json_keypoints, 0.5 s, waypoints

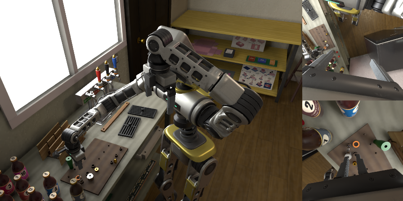R 525 -219 126, 0 0 -100, 18 -98 0, 22. L 280 136 643, 0 0 -100, 0 100 0, 110. Base. Camera 665 661 1124, -45 -67 -59, -82 57 -1
{"right": {"points": [524.8, -218.3, 246.3, 520.7, -197.9, 126.3, 528.3, -239.5, 126.4]}, "left": {"points": [280.3, 136.0, 762.8, 280.3, 201.1, 642.8, 280.3, 71.1, 642.7]}, "base": [0.0, 0.0, 0.000]}

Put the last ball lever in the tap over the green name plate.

{"right": {"points": [535.2, -202.4, 221.3, 531.0, -181.7, 101.3, 540.7, -222.8, 101.3]}, "left": {"points": [280.1, 136.8, 762.9, 280.1, 201.9, 642.9, 280.1, 71.9, 642.9]}}
